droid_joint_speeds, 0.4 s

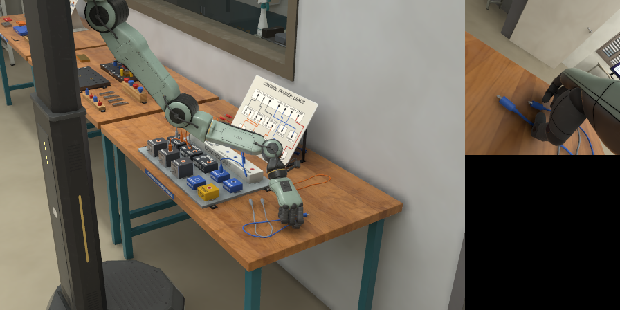R joints 45 32 45 -42 -59 70, 464 -549 3, -7 -8 -99, -17 -98 9, 14, tips 23 33 129, 23 79 131, 8 53 90, -13 48 80. Torso joints 695. Base. Camera -577 -1845 1078, 48 76 -44, 85 -53 1

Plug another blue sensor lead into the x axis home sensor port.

[0.00, -0.08, 0.36, 0.10, -0.21, -0.20, 0.88, 0.001, 0.003, -0.001, 0.000, 0.000, 0.000, 0.000, 0.000, 0.000, 0.000, 0.000, 0.000, 0.000, 0.000, 0.000, 0.000]
